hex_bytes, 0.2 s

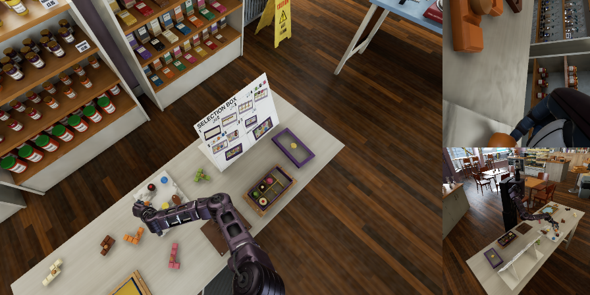R -413 978 183, -7 79 61, -100 -3 -8, 16, tips 12 19 105, 12 58 106, 6 36 62, -8 33 56, -18 33 50. Base. Camera 1008, -6 90 43, 100 6 0

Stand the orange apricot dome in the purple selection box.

800800800800800800FF18008817E981778F7DD8008007ED8008017E780C7FF7ED800800800
